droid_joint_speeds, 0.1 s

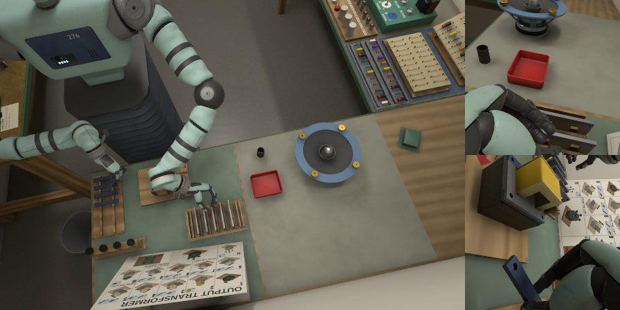R joints 49 33 -85 116 33 -91 80, 359 -31 96, 25 -25 -93, 73 69 2, 5, tips 13 26 105, 13 50 106, 6 37 55. L joints 59 41 -79 81 70 -112 -122, 548 295 123, 72 15 -67, 46 -83 31, 13, tips 12 -27 104, 18 -52 105, 3 -52 105. Torso joints 382. Base. Camera 776 393 1097, -38 1 -93, 20 98 -7

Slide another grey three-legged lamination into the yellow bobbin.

[0.17, -0.05, -0.19, 0.14, -0.05, 0.37, -0.47, 1.00, 0.000, 0.000, 0.000, 0.000, 0.000, 0.000, 0.000, 0.000, 0.000, -0.07, 0.29, -0.27, -0.04, -0.82, 0.70, -0.64, 0.84, 0.000, 0.000, 0.000, 0.000, 0.000, 0.000, 0.000, 0.000, 0.000, 0.003, 0.000, 0.000, 0.00]
